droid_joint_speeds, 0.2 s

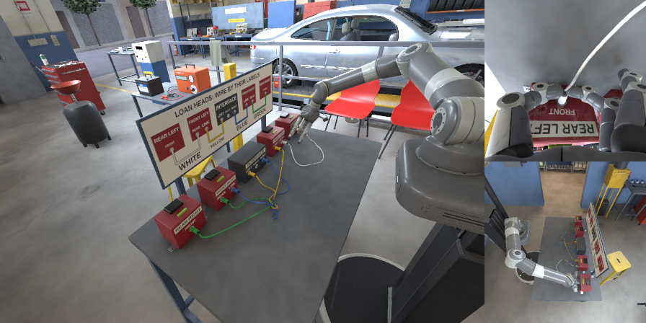R joints 79 78 56 73 -66 50 -127, 601 -483 38, 37 6 -93, -2 100 6, 5, tips 0 -17 157, 30 102 173, 0 12 160, -30 105 171. Torso joints 866. Base. Camera 287 685 679, 44 -69 -58, -87 -49 -8

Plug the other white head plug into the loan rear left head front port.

[0.00, 0.00, 0.00, 0.00, 0.00, 0.00, 0.00, 0.86, 0.000, -0.025, 0.003, 0.000, 0.044, -0.037, 0.000, 0.039, 0.003, 0.000, 0.031, -0.023, 0.000, 0.000, 0.000, 0.00]
